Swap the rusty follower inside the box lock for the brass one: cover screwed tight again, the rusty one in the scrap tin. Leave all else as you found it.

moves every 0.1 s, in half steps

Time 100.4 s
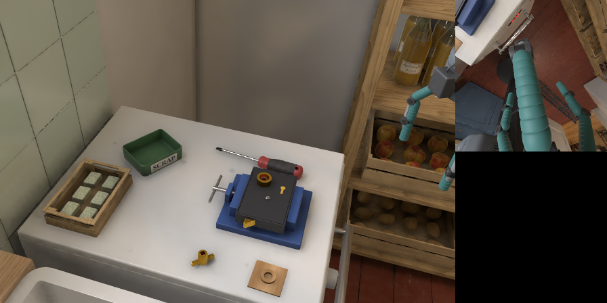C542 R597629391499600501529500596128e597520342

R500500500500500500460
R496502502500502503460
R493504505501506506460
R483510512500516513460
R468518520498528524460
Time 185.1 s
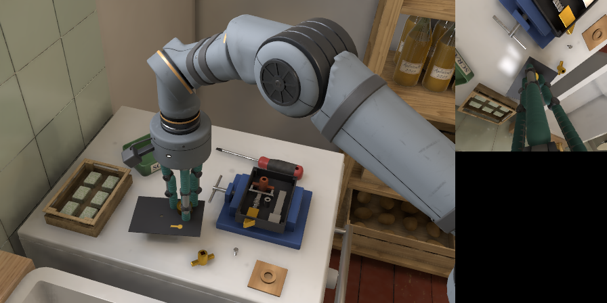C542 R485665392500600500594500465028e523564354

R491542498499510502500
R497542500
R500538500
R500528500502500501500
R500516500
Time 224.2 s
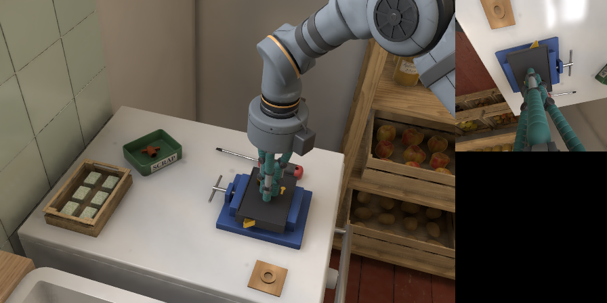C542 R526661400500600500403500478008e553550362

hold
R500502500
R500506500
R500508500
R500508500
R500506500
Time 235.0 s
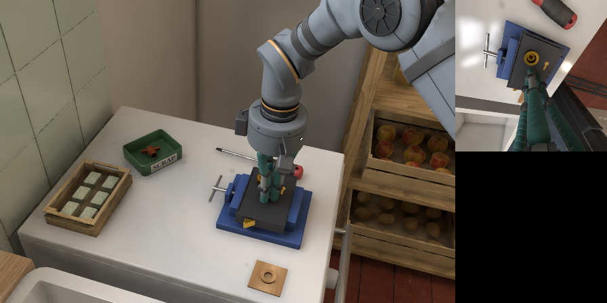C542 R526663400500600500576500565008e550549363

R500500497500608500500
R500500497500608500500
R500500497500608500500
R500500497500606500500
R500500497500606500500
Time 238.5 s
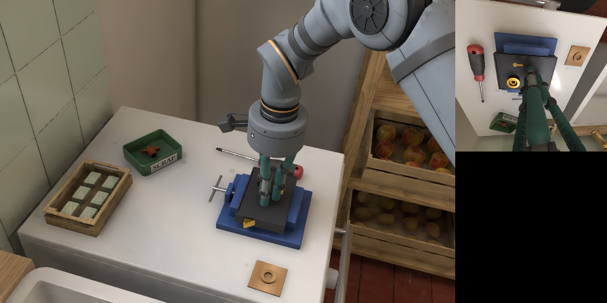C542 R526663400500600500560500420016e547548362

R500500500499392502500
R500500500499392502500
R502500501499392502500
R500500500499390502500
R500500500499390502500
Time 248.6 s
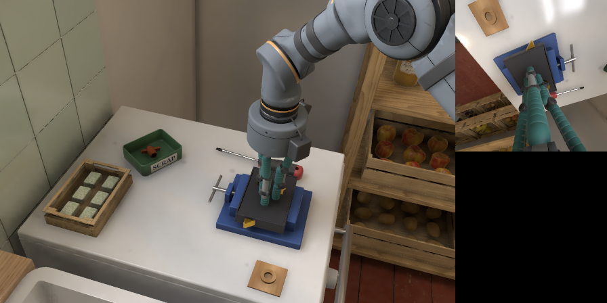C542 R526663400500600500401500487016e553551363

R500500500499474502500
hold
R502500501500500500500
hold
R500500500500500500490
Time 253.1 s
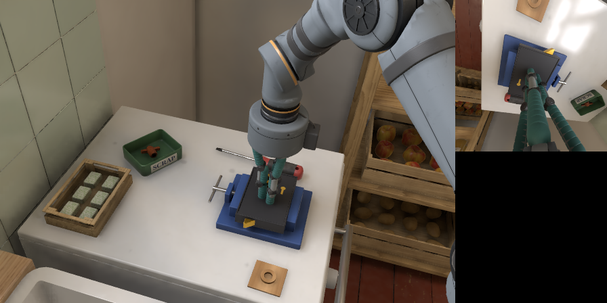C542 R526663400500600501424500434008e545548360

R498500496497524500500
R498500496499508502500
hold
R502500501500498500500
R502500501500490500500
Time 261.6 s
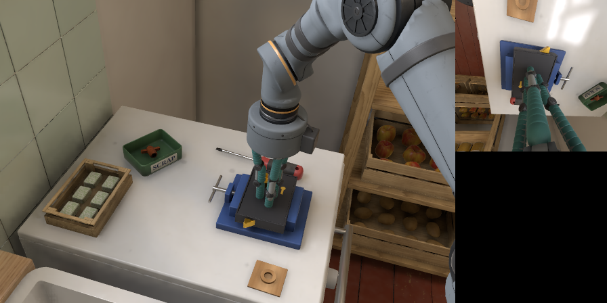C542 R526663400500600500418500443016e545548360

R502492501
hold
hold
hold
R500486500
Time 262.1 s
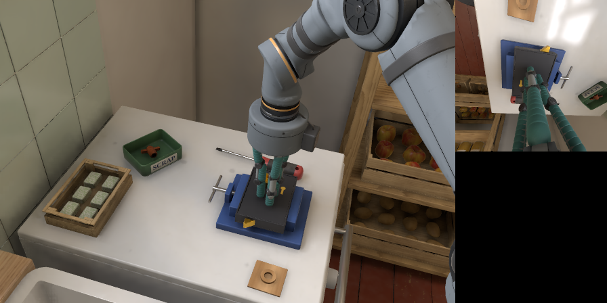C542 R526662400500600500418500442016e545548360

R500470500499498502540
R502458501499492507540
R505456507497482516540
R510470513496468527540
R512490520497456536534
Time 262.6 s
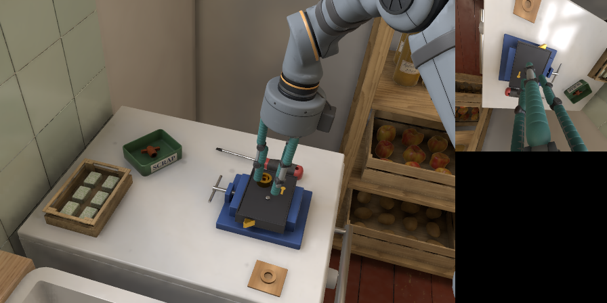C542 R528652402486599497431488429041e553542360

R514498524503450541500
R513498526509450546500
R513496526516450547500
R514496527523452544500
R514498527529454541500
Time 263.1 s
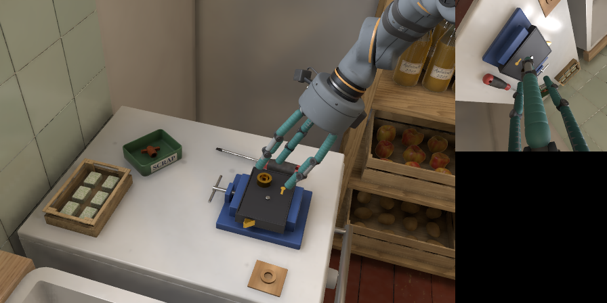C542 R532652409452587497476483404062e572544369

R514498527535456539500
R514496527541460538500
R517494527546464535500e567526526
R519496528552466532500
R519496528554468528500
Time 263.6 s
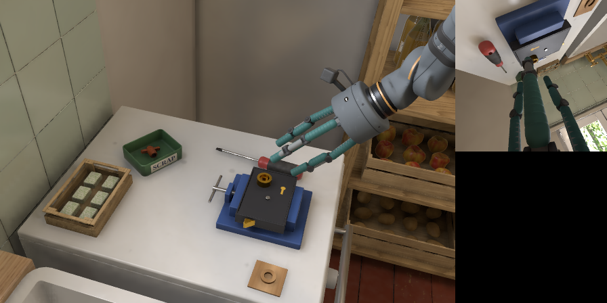C542 R537651416427568507512523403062e589550376

R517496529558472527500
R517496529564476523500
R520494529569480520500
R520494526571484517500
R519494528574488514500
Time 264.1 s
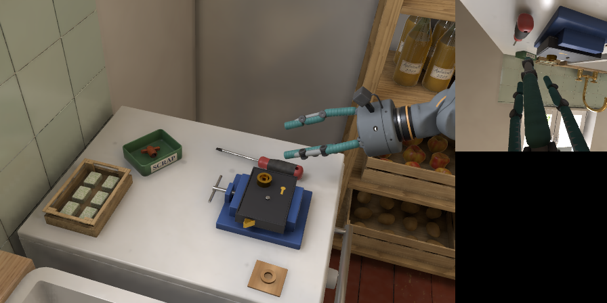C542 R542649423414544527520576439062e601560380

R519496528575492509500
R519500528573496505500
R517506524564500503500
R510520516546500501500
R505532507526502500500
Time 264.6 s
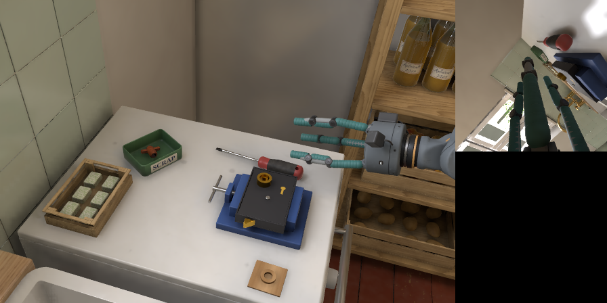C542 R546652429412523543519597488062e607576384

R502538501
R500540500503500500500
R500540500
R500538500
R500526500
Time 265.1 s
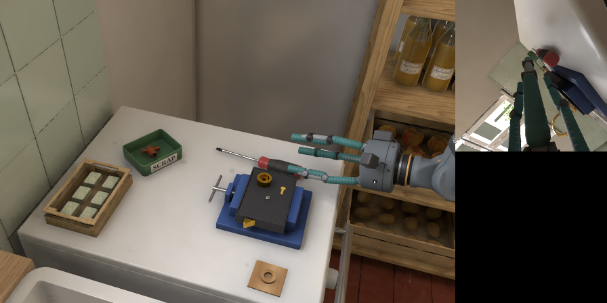C542 R546662429412521543519598491062e607588385

R500514500
hold
R500502500
hold
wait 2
R492502504
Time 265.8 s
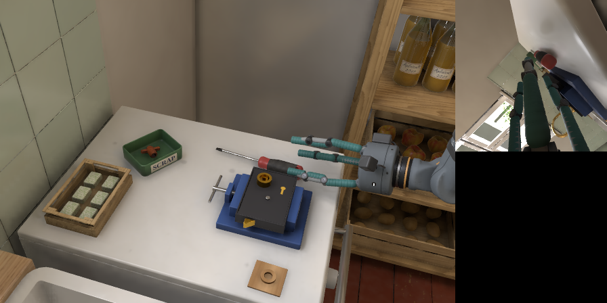C542 R546664429413522543519598490062e607589385

R481506508500500500490
R463514517
R452520521
R451522522
R459526519
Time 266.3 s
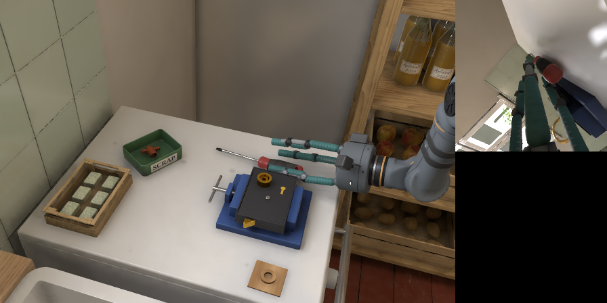C542 R535668434412521543519598491052e599595385

R478526511
R492522504500500500500
R500516500
R500510500498500499463
R502506501
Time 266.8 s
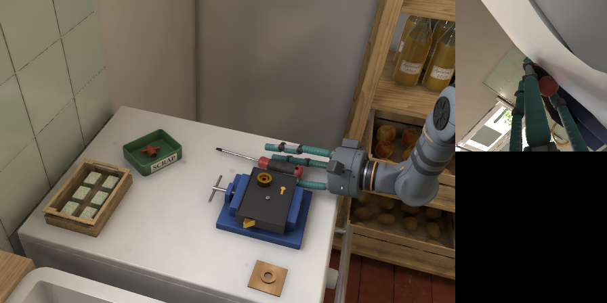C542 R533673435412522543519598490050e596600384

R500504500
R500504500
R500504500
hold
hold
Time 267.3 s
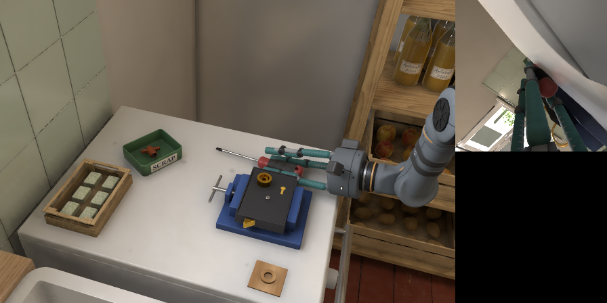C542 R533673435412522543519598490037e596601384

hold
hold
R500498500
R500492500
R500480500
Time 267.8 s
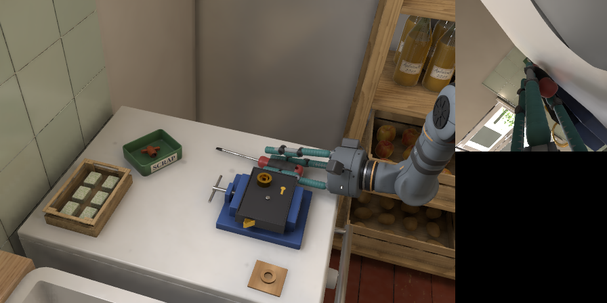C542 R533672435412522543520598490036e596600384

R501470498
R501474498
R500484500502500501500
hold
hold
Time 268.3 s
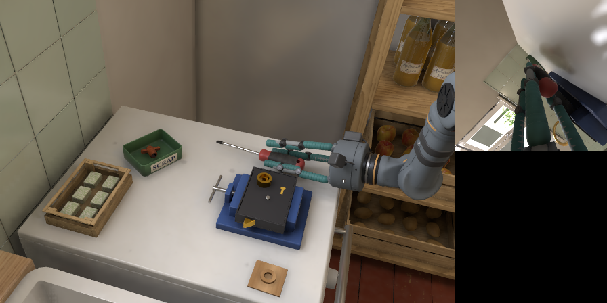C542 R533668435412522543519598490036e596595385

hold
hold
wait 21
R500486500501498498500
R503474500504496495500
R509470495511490486500
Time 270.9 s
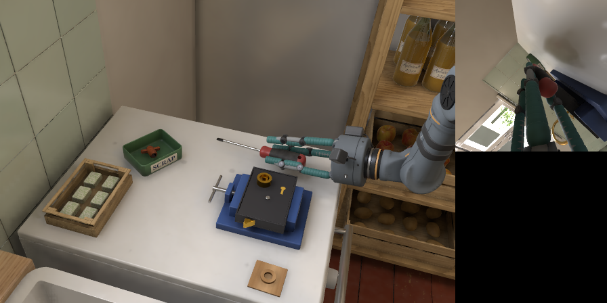C542 R534664434412524542523597493036e596592385

R513470490522482476500
R517464488530472466500
R520460488537464461500
R519458487543460460500
R516460487543458463500
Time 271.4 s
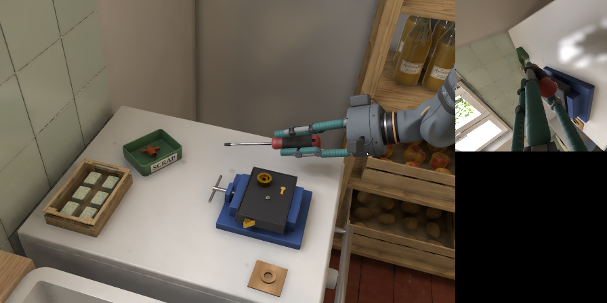C542 R539654431413543526550580533036e599572384

R513460484543454466500
R510460485543452466500
R508462483545452467500e492442481
R505462481545450470500
R505462478544448471500
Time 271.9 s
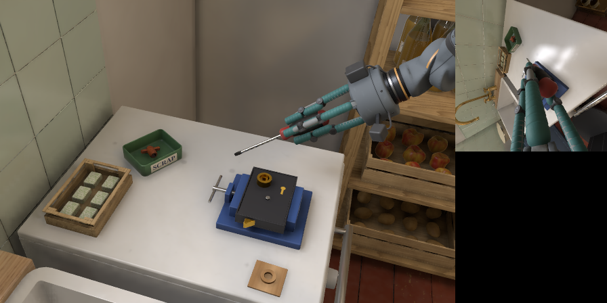C542 R541643427422562510543540581036e597556379

R500464477543446473500
R495464475543444473500
R493464474541444471500
R491464470540442473500
R490464468540438473500
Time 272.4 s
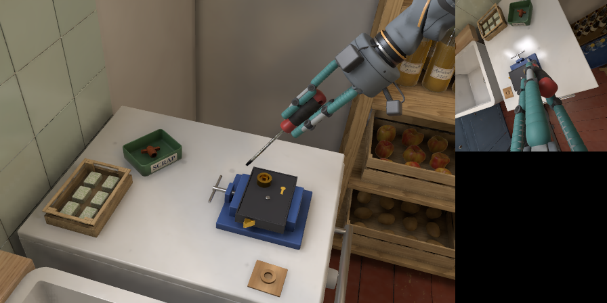C542 R540633420439579501497497600036e589543371

R488466464538436472500
R486468463537436471500
R481468459534434471500
R480470455532432470500
R478472451531430468500
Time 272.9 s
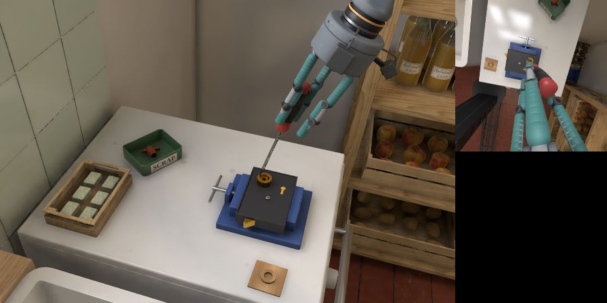C542 R535624410465594500436476573036e578533359

R476476450528430469500
R476484450524436468500
R480494455518444471500
R484510469512462479500
R491522482504480488500
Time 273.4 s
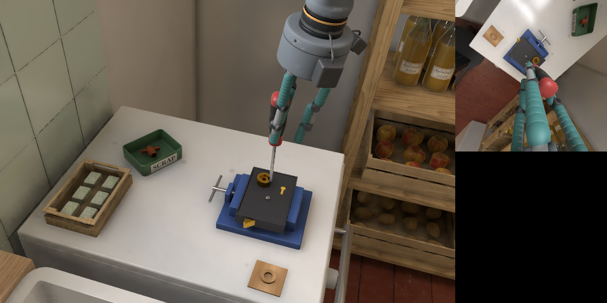C542 R529623399488599506405487529036e567527347

R496520492501492496500
R501512498
R501506498
hold
hold
hold
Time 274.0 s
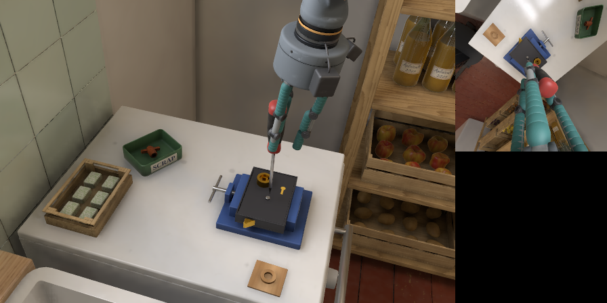C542 R529625398489599506405487527036e565528347

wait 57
R499502502
R500504503499500502500
R502510504497500503500
R503512505499500504500
R502510504499500504500
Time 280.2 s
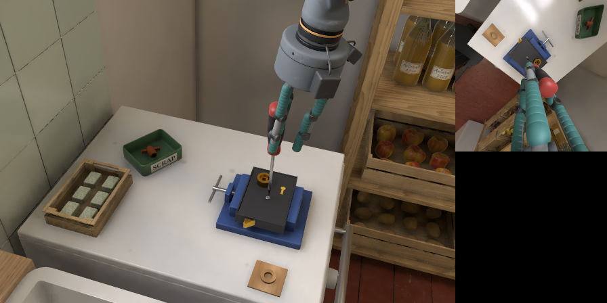C542 R530627399487599505405486528036e566529349

R502506501
hold
hold
R500500500
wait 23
R500500500
R500502500
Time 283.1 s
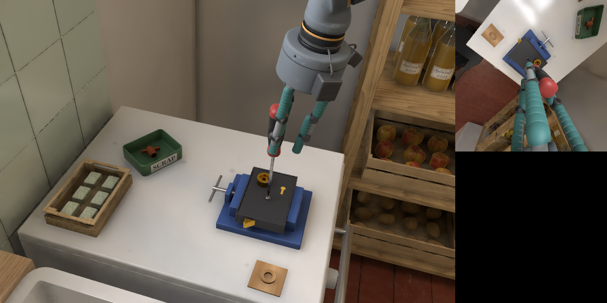C542 R530628400486599504405485528036e566529350

hold
R500502500
R500504500
R500506500
R500504500
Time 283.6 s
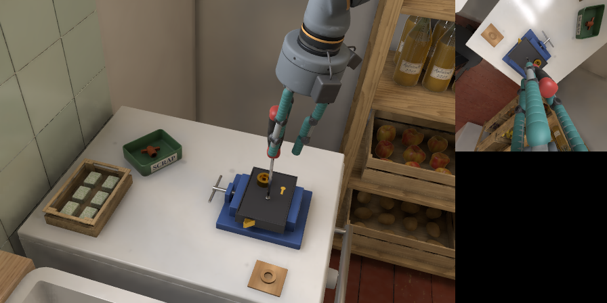C542 R530629400486599505405485528036e566529350

R500502500
hold
hold
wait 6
R498500499500508500500
R500500497500518500500
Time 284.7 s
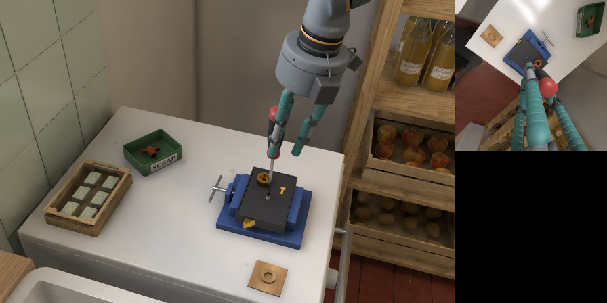C542 R530630399486599505406485532036e566529350

R498502496500538500500
R496502492500556500500
R495502491500568500500
R493502492500574500500
R492502494500578500500
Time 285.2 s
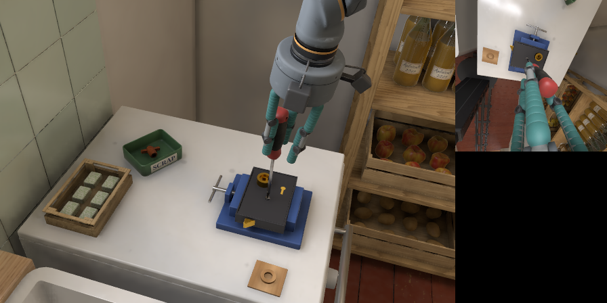C542 R529630397491599513439485578036e562527345

R492502494500578500500
R491502495500578500500
R491502495499578502500
R490500497499576502500
R488500498500576500500
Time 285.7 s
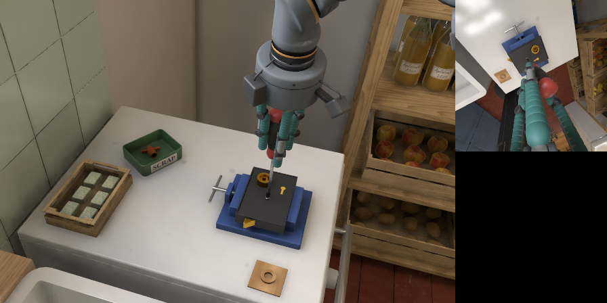C542 R526630396502599515506485599036e554527342

R490500500500578500500
R489500501500578503500
R490500502500576503500
R492500504502576501500
R491500505502578501500
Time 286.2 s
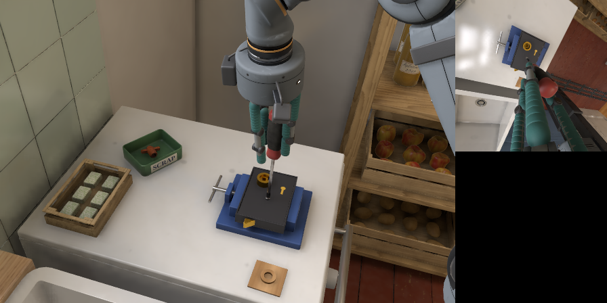C542 R523630397511599510570485570036e545532344

R492500507502576501500
R492500509502576501500
R492500509502576501500
R495500509502576501500
R497500510502576501500
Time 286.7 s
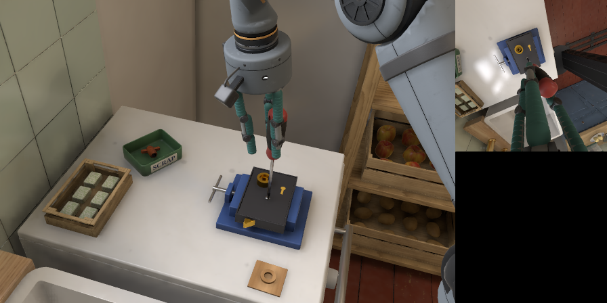C542 R522630399516599500599484506036e540540350

R498500512503576503500
R500500510503576503500
R500500510502578501500
R501500511502578501500
R502500510502578501500
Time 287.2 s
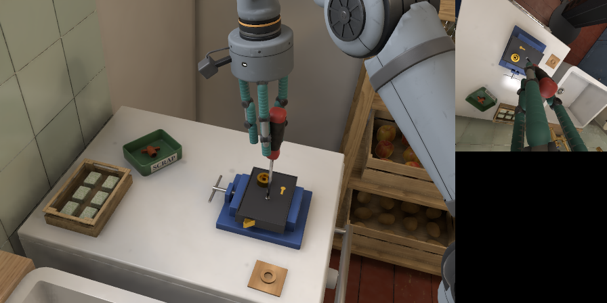C542 R522630402512599490578484440036e540548357

R505500509502578501500
R507500508502578501500
R508500506502578501500
R506500505503574500500
R506502502501568498500
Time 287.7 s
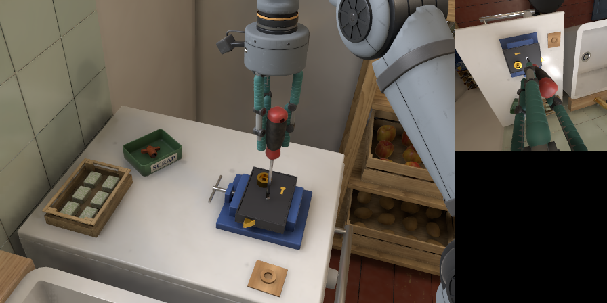C542 R525630404503599486522485404036e544550360

R503502503500550500500
R503502503500530500500
R502502501500516500500
hold
hold
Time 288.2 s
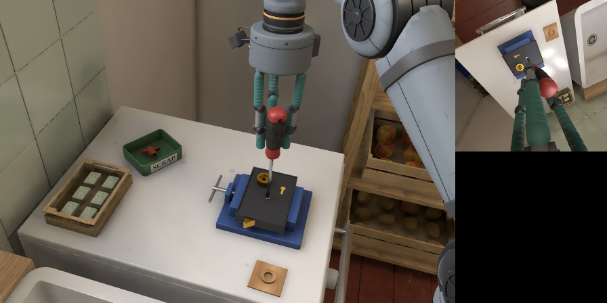C542 R525630404500599485505485401036e545550359

hold
hold
hold
hold
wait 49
R500500500500508500500
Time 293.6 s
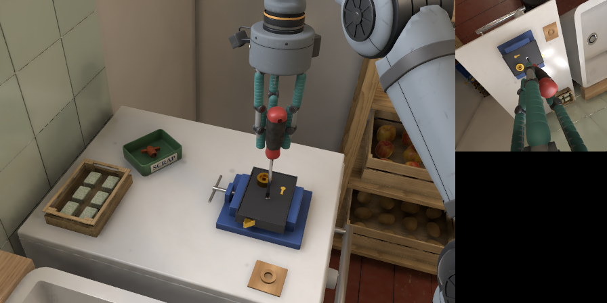C542 R525630404500599485504485401036e545550359

R500500500500516500500e506492502
R503500500500534500500
R507500501499552502500
R508502499499560502500
R507502498500558500500
